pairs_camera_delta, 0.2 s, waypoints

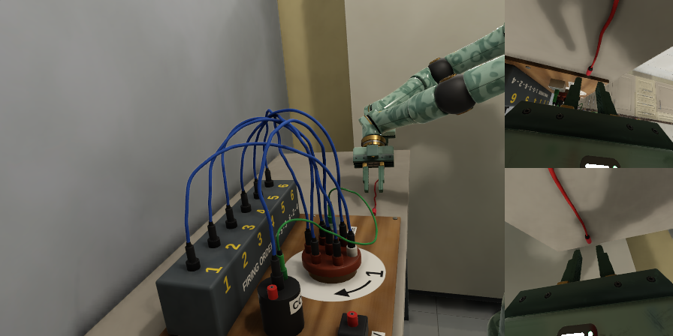R 499 -95 1502, 34 45 83, -93 2 37, 27. L 339 55 1080, -13 89 -43, 94 -3 -35, 27. Base. Camera 1266, -14 -95 -29

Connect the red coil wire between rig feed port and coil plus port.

R: position x=+5 y=+2 z=+11 grip=-4 | L: position x=-2 y=+9 z=-8 grip=-4 | base forward=+0 left=+0 turn_left=+0.0
